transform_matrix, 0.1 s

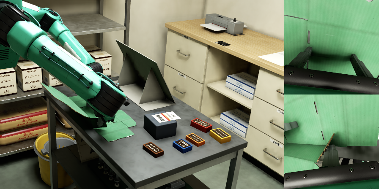R 465 -154 887, 0 43 -90, 0 -90 -43, 0. L 534 46 855, 1 0 -100, 0 -100 0, 100. Base. Camera -281 -1531 1763, 52 74 -42, 83 -55 6
right matrix: 1.000 -0.005 0.004 0.465 -0.006 -0.904 0.427 -0.154 0.002 -0.427 -0.904 0.887; gripper: 0.000
left matrix: 1.000 -0.001 0.006 0.534 -0.001 -1.000 0.000 0.046 0.006 0.000 -1.000 0.855; gripper: 0.100
base: 0.000 0.000 0.000

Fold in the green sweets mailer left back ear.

right matrix: 1.000 -0.005 0.005 0.485 -0.007 -0.904 0.427 -0.124 0.002 -0.428 -0.904 0.893
left matrix: 1.000 -0.001 0.001 0.532 -0.001 -1.000 0.000 0.048 0.001 0.000 -1.000 0.840
